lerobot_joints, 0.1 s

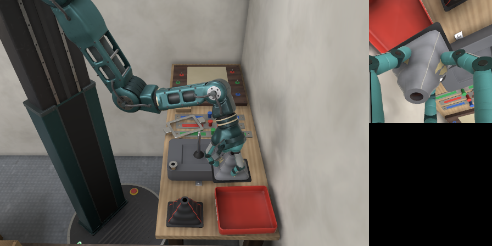R joints -24 17 91 -28 -80 -137, 502 136 170, -1 0 -100, -93 36 1, 56, tips 0 -41 152, 22 13 149, -37 21 152. Torso joints 834. Base. Camera 772 -413 883, -46 58 -67, 79 61 -1
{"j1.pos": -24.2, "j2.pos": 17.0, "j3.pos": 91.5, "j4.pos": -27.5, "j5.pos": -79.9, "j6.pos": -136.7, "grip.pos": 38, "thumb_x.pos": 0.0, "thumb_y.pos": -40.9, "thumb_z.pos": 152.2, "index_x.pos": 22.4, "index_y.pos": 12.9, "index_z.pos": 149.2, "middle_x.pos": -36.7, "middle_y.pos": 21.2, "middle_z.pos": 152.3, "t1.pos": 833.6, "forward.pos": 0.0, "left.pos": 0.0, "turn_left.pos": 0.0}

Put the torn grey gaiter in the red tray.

{"j1.pos": -21.0, "j2.pos": 21.1, "j3.pos": 77.4, "j4.pos": -27.5, "j5.pos": -68.9, "j6.pos": -135.0, "grip.pos": 28, "thumb_x.pos": 0.0, "thumb_y.pos": -28.1, "thumb_z.pos": 149.4, "index_x.pos": 20.6, "index_y.pos": 11.7, "index_z.pos": 148.3, "middle_x.pos": -20.9, "middle_y.pos": 12.3, "middle_z.pos": 148.5, "t1.pos": 833.6, "forward.pos": 0.0, "left.pos": 0.0, "turn_left.pos": 0.0}
